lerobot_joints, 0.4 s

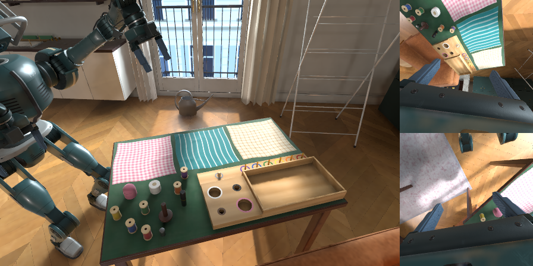R joints 114 53 -91 119 -69 98 -113, 365 -199 229, 0 0 -100, 0 100 0, 110. L joints 124 26 -94 60 97 -93 34, 606 198 406, 44 -1 -90, 0 100 -1, 110. Torso joints 291. Base. Camera 1037 -424 666, -33 72 -61, 92 40 -3
{"right_j1.pos": 113.8, "right_j2.pos": 53.4, "right_j3.pos": -91.5, "right_j4.pos": 119.4, "right_j5.pos": -68.8, "right_j6.pos": 98.1, "right_j7.pos": -112.6, "right_grip.pos": 100, "left_j1.pos": 123.7, "left_j2.pos": 26.4, "left_j3.pos": -94.0, "left_j4.pos": 60.2, "left_j5.pos": 96.7, "left_j6.pos": -92.8, "left_j7.pos": 33.8, "left_grip.pos": 100, "t1.pos": 290.8, "forward.pos": 0.0, "left.pos": 0.0, "turn_left.pos": 0.0}

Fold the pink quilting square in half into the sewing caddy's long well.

{"right_j1.pos": 113.8, "right_j2.pos": 53.5, "right_j3.pos": -91.5, "right_j4.pos": 119.4, "right_j5.pos": -68.8, "right_j6.pos": 98.1, "right_j7.pos": -112.6, "right_grip.pos": 100, "left_j1.pos": 123.8, "left_j2.pos": 26.5, "left_j3.pos": -94.0, "left_j4.pos": 60.3, "left_j5.pos": 96.7, "left_j6.pos": -92.8, "left_j7.pos": 33.8, "left_grip.pos": 100, "t1.pos": 290.8, "forward.pos": -15.4, "left.pos": 64.5, "turn_left.pos": -5.3}
